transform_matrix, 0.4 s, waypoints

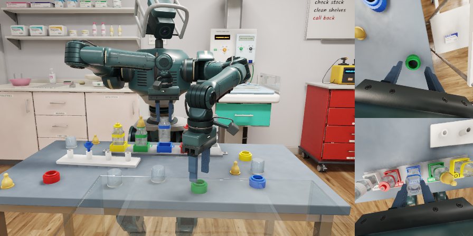R 324 53 137, 0 1 -100, 7 -100 -1, 33. L 614 178 54, -1 1 -100, 87 -48 -1, 58. Base. Camera 1267 150 354, -97 -5 -22, -5 100 1
right matrix: 0.998 0.067 -0.001 0.324 0.067 -0.998 0.008 0.053 -0.001 -0.008 -1.000 0.137; gripper: 0.033
left matrix: 0.485 0.875 -0.010 0.614 0.875 -0.485 0.005 0.178 0.000 -0.011 -1.000 0.054; gripper: 0.058
base: 0.000 0.000 0.000

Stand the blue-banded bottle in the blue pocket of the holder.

right matrix: 0.997 0.078 0.001 0.324 0.078 -0.997 0.006 0.053 0.001 -0.006 -1.000 0.132; gripper: 0.026
left matrix: 0.485 0.875 -0.009 0.612 0.875 -0.485 0.005 0.179 0.000 -0.011 -1.000 0.046
